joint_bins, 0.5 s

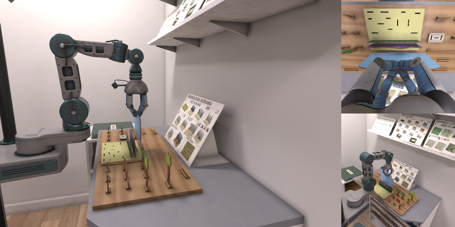R joints 7 2 -12 116 -1 76 -43, 490 -59 202, 1 0 -100, 81 58 1, 5, tips 0 -11 157, 11 0 157, 0 13 156, -13 0 157. Torso joints 571. Base. Camera 200 -1030 410, 42 88 -20, 90 -43 1

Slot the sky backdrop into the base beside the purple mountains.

133 129 125 141 128 119 123 0 128 127 129 129 127 129 127 129 129 128 128 128 128 128 128 128
